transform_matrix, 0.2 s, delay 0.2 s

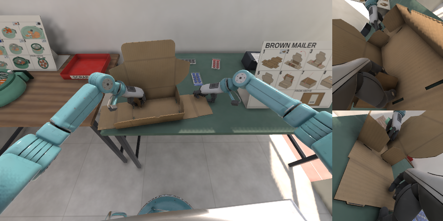R 607 -245 -1, 19 6 -98, 41 90 13, 25, tips 14 19 106, 17 74 107, 6 44 75. L 597 98 16, 17 6 -98, -37 93 -1, 0, tips 17 -38 122, 23 -54 119, 4 -50 112. Base. Camera 162 -7 512, 60 -5 -79, -9 -100 0
right matrix: -0.892 0.412 0.188 0.607 0.428 0.902 0.056 -0.245 -0.147 0.131 -0.981 -0.001; gripper: 0.025; thumb: 0.014 0.019 0.106; index: 0.017 0.074 0.107; middle: 0.006 0.044 0.075
left matrix: -0.911 -0.375 0.171 0.597 -0.369 0.927 0.064 0.098 -0.182 -0.005 -0.983 0.016; gripper: 0.000; thumb: 0.017 -0.038 0.122; index: 0.023 -0.054 0.119; middle: 0.004 -0.050 0.112
base: 0.000 0.000 0.000

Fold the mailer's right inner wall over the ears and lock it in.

right matrix: -0.892 0.413 0.183 0.607 0.430 0.901 0.064 -0.239 -0.138 0.136 -0.981 0.000; thumb: 0.020 0.020 0.107; index: 0.016 0.074 0.108
left matrix: -0.914 -0.373 0.163 0.597 -0.367 0.928 0.064 0.100 -0.175 -0.001 -0.985 -0.002; thumb: 0.016 -0.042 0.121; index: 0.022 -0.052 0.117; middle: 0.004 -0.049 0.112
